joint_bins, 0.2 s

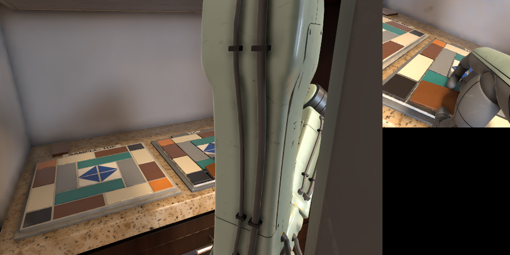R joints 58 -8 131 52 -103 -33, 394 -146 27, 17 33 -93, 98 3 19, 26, tips 22 25 129, 23 86 131, 8 54 76, -14 52 67. Torso joints 668. Base. Camera -129 171 341, 88 -36 -32, -39 -92 -3

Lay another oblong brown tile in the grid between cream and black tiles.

129 126 125 128 130 124 22 128 128 128 128 128 128 128 128 128 128 128 128 128 128 128 128
